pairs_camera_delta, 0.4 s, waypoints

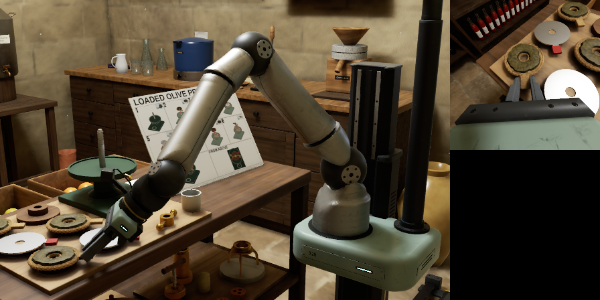R -280 208 1119, -73 68 10, -12 -28 95, 20. Base. Camera 548, -1 -96 -28

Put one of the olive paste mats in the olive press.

position x=+0 y=-54 z=+5 rotation rx=-0.1 ry=+0.1 rz=-0.3 grip=-20 | base forward=-1 left=+0 turn_left=+0.0
